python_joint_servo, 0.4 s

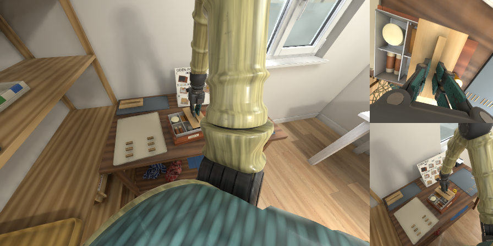R joints 162 18 -48 131 6 -23 -21, 374 -591 144, 0 1 -100, -59 -81 0, 16. Torso joints 582. Head -56 46. Camera 95 -68 652, 39 -58 -72, -83 -56 0
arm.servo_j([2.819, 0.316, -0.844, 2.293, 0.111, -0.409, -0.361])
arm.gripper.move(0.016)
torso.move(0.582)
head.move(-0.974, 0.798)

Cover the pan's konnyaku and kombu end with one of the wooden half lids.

arm.servo_j([2.800, 0.327, -0.840, 2.298, 0.110, -0.385, -0.359])
arm.gripper.move(0.008)
head.move(-0.972, 0.798)
